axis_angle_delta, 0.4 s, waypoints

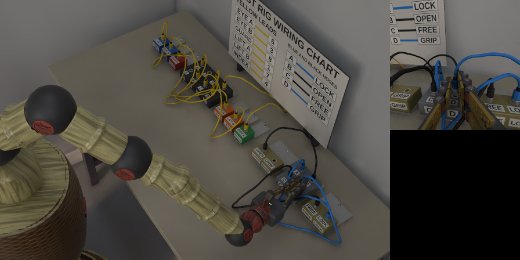R 867 -50 83, 83 55 -12, 55 -83 3, 13. Base. Camera 378 -916 1502, 11 62 -78, 99 -17 1

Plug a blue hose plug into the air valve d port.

position: -0.2 0.0 -1.1; gripper: 0.0
base: 0.0 0.0 0.0
